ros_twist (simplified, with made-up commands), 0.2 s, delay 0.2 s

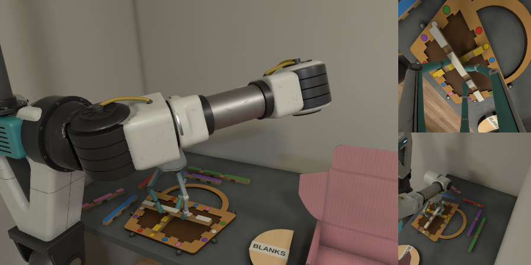R 328 -122 40, -1 0 -100, 48 -88 0, 49, tips 0 -44 200, 5 3 199, -37 22 199. Camera -295 -553 583, 82 44 -37, 46 -89 -5

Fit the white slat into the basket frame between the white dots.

twist: {linear: {x: 0.001, y: 0.000, z: -0.002}, angular: {x: 0.00, y: 0.00, z: 0.00}}
gripper: {position: 0.035}
thumb: {thumb_x: 0.000, thumb_y: 0.000, thumb_z: 0.000}
index: {index_x: 0.000, index_y: 0.000, index_z: 0.000}
middle: {middle_x: 0.000, middle_y: 0.000, middle_z: 0.000}
